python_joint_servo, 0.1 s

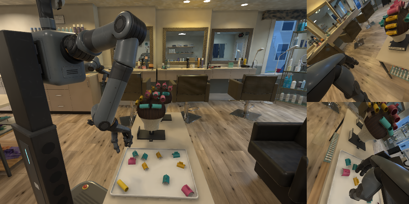R joints -21 105 -86 124 -66 -55 140, 81 -404 136, -10 -22 -97, 99 -2 -10, 49, tips 17 14 123, 27 79 125, 6 80 124, -13 40 67. L joints 24 48 -42 131 20 -89 62, 507 128 332, 0 0 -100, -100 0 0, 96, tips 17 13 122, 29 -106 123, 6 -107 125, -18 -107 121. Torso joints 776. Base. Camera -381 -857 568, 82 49 -30, 51 -86 -1
right.servo_j([-0.366, 1.837, -1.507, 2.156, -1.158, -0.956, 2.450])
right.gripper.move(0.049)
right.move_thumb(0.017, 0.014, 0.123)
right.move_index(0.027, 0.079, 0.125)
right.move_middle(0.006, 0.080, 0.124)
right.move_ring(-0.013, 0.040, 0.067)
left.servo_j([0.417, 0.829, -0.732, 2.290, 0.352, -1.551, 1.086])
left.gripper.move(0.096)
left.move_thumb(0.017, 0.013, 0.122)
left.move_index(0.029, -0.106, 0.123)
left.move_middle(0.006, -0.107, 0.125)
left.move_ring(-0.018, -0.107, 0.121)
torso.move(0.776)
base.move(0.000, 0.000, 0.000)

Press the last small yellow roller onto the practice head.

right.servo_j([-0.440, 1.680, -1.544, 2.010, -1.165, -1.150, 2.519])
right.move_index(0.027, 0.079, 0.124)
right.move_ring(-0.013, 0.040, 0.066)
left.servo_j([0.417, 0.829, -0.733, 2.290, 0.351, -1.552, 1.087])
